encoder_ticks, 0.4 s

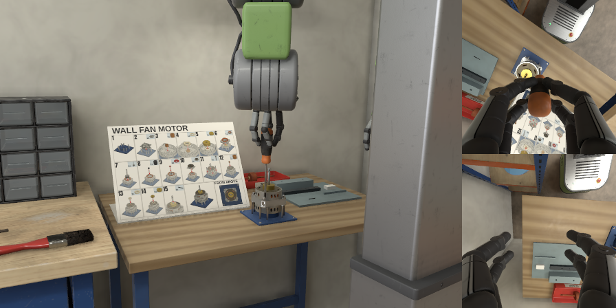R joints 46 -11 76 48 60 -147 -74, 379 -508 208, 0 1 -100, 5 100 1, 90, tips 18 -53 146, 18 53 147, -18 53 147, -18 -53 147. L joints -38 8 68 37 122 146 91, 469 -106 239, 0 -1 -100, -37 93 -1, 7, tips 19 12 145, 18 -11 146, -18 -10 145, -18 12 145. Torso joints 847. Base. Camera -458 600 423, 83 -52 -19, -53 -85 1
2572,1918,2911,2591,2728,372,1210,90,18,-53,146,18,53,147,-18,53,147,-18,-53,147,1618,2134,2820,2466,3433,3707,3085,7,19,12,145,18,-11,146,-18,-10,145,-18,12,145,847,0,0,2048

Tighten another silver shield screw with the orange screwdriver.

2573,1916,2914,2592,2729,371,1210,91,19,-53,146,18,53,147,-18,54,147,-18,-54,147,1617,2135,2836,2456,3416,3728,3083,0,17,3,141,21,6,138,-15,7,138,-15,-8,137,847,0,0,2048
